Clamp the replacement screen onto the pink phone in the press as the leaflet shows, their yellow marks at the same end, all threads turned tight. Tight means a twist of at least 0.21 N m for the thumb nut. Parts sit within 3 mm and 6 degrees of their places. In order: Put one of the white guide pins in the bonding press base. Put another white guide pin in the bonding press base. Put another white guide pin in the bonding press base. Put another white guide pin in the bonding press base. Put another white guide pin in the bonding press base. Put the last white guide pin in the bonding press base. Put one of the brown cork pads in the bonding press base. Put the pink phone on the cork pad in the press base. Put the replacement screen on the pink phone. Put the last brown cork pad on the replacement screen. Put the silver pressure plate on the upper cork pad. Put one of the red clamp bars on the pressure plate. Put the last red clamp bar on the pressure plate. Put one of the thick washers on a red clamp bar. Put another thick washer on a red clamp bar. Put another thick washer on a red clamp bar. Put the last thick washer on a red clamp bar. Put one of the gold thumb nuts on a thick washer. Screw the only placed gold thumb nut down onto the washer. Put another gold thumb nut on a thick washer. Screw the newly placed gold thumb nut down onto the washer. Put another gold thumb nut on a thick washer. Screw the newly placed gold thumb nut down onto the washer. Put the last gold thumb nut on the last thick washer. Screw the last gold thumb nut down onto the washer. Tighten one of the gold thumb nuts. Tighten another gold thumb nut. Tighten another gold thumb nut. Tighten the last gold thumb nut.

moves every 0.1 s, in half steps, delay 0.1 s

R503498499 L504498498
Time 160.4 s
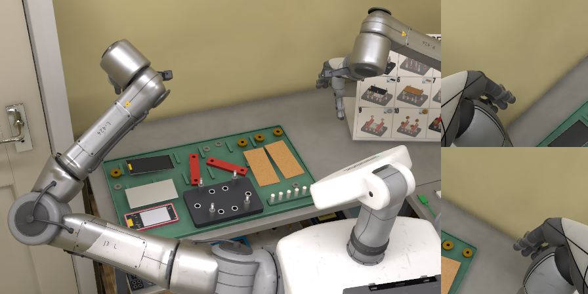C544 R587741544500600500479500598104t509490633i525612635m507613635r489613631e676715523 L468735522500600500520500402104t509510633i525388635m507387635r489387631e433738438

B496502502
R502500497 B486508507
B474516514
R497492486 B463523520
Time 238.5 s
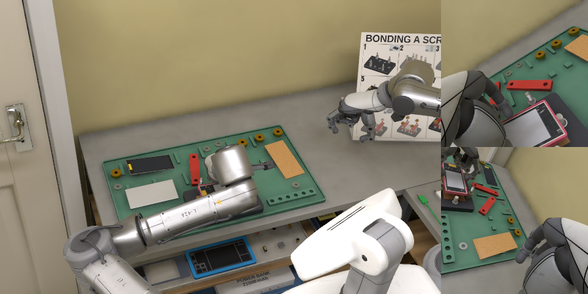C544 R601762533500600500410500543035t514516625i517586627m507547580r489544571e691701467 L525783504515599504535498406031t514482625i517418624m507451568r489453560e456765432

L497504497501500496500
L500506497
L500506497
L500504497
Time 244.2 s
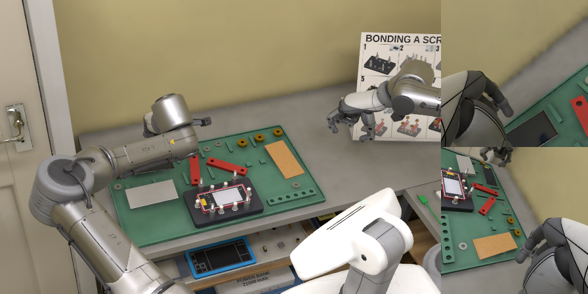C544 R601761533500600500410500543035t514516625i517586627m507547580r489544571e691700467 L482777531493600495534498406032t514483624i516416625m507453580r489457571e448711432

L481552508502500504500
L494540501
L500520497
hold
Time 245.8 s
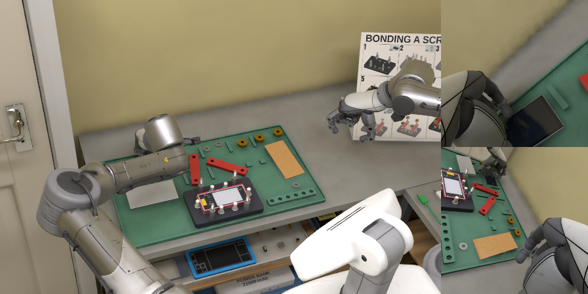C544 R601761533500600500410500543035t514516625i517586627m507547580r489544571e691700467 L477795534490599495534499406030t514481623i516418624m507453580r489457571e449722435

L498502496t500496500m500500497r500500497
L498500496t500496500m500500497r500500497
Lt500496500m500500497r500500497
L500498497
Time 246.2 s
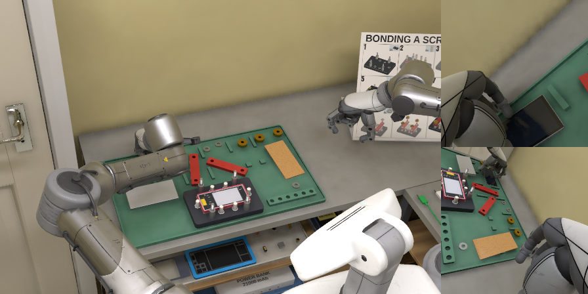C544 R601762533500600500410500543035t514516625i517586627m507547580r489544571e690700467 L477795534490599495534499406029t514481623i517418624m507453574r489457567e449722435

Lt500496500m500499498r500499498
L500496497t500496499i500506499
L498494496
L498492496
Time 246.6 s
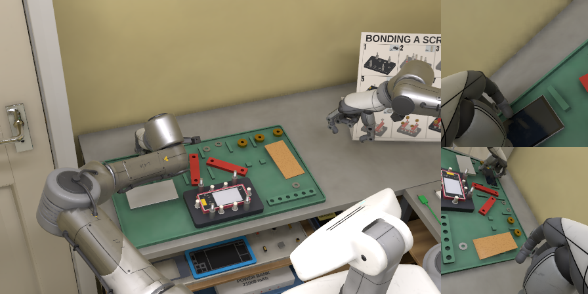C544 R601762533500600500410500543035t514516625i517586627m507547580r489544571e691700467 L477794534490599495534499406029t515480623i516419624m507452572r489456564e448721434

L500490497t500495498r500499499
L501486498
L501478498
L500468497
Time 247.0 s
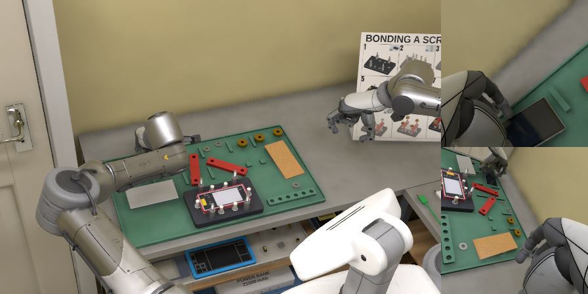C544 R601762533500600500410500543035t514516625i517586627m507547580r489544571e691700467 L477792534490599495534499406028t515480622i516419624m507452572r489455563e448720434

L500450497
L501434496
L513422487501500498500e501456493
L533420475t500495499i501506498m500500499e502450491
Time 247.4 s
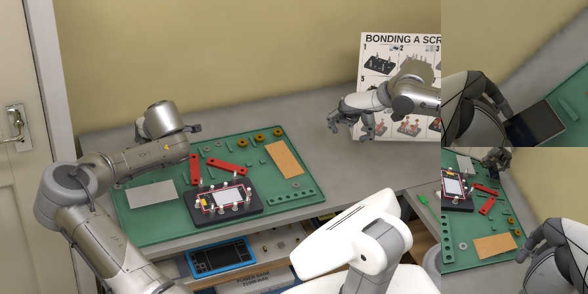C544 R601762533500600500410500543035t514516625i517586627m507547580r489544571e691700467 L477781533490599496534499406028t515480622i516419624m507452572r489455563e448712433

L561444457501500496500t500494499i501507498m500500498r500500499e502464494
L585476443502500494500e504486501
L596496437501500493500t500493499m500500498r500499498e509496508
L599500433501500493500e512496510
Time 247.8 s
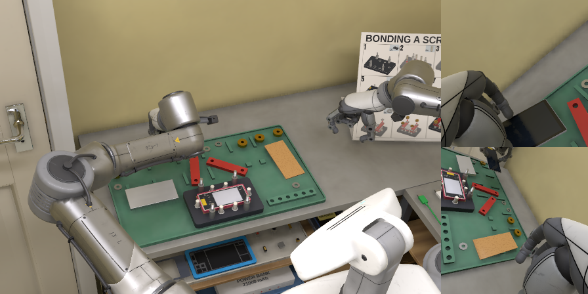C544 R601762533500600500410500543035t514516625i517586627m507547580r489544571e690700467 L492771524493600498534500406028t515480622i517419624m507452570r489455562e448707431

L600500432501500493500e519494515
L599500433501500493500
L592508438501500493500
L583520444499500494500t500493499m500499499r500500499
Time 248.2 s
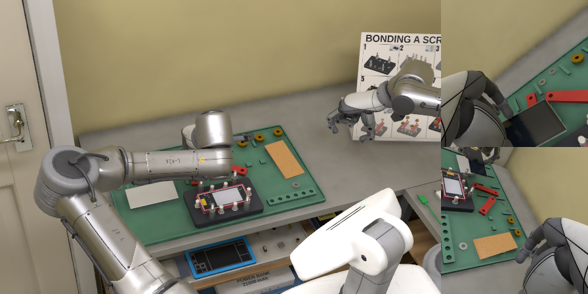C544 R601762533500600500410500543035t514516625i517586627m507547580r489544571e690700467 L514771510498600500534500406028t515480622i517419624m507452569r489454561e452706435

L557538462
L531552479
L510550490e505534512
L501536496e501522506
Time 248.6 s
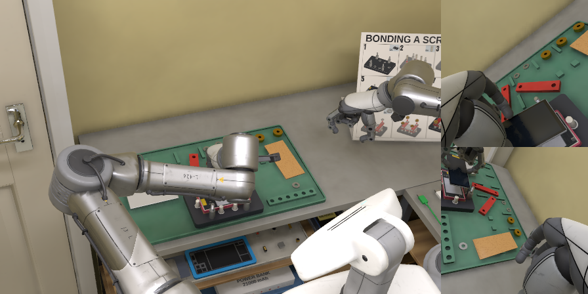C544 R601762533500600500410500543035t514516625i517586627m507547580r489544571e690700467 L525780504500600499534499406028t515480622i517419624m507451568r489454560e455713439

L500516497501500498500e499510502
hold
hold
hold
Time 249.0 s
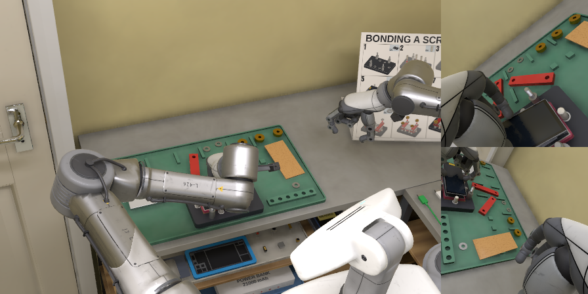C544 R601762533500600500410500543035t514516625i517586627m507547580r489544571e690700467 L525784504500600500534499406028t515480622i517419624m507451568r489454560e455714439

L497500497502500491500
L495500496507502482500
L491502495508502478500
L492502494506502479500
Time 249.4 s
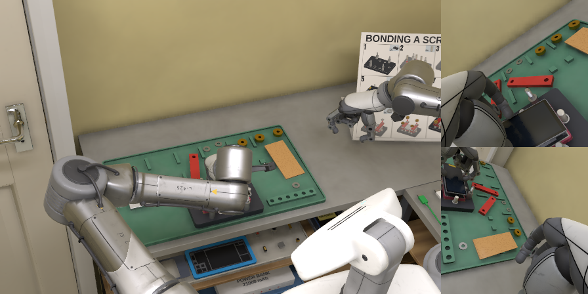C544 R601762533500600500410500543035t514516625i517586627m507547580r489544571e690700467 L525784503511599503533499406028t515480622i517419624m507451568r489454560e450717435

L495504496506500487500
L500506497
L501508498
L498506499
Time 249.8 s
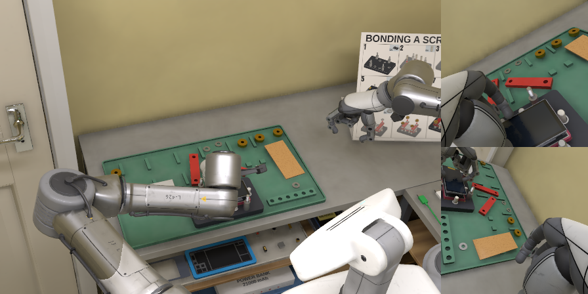C544 R601762533500600500410500543035t514516625i517586627m507547580r489544571e690700467 L525785503516598505533499406028t515480622i517419624m507451568r489454560e447720433

L497504497
L497504497
L500508497
L500508497
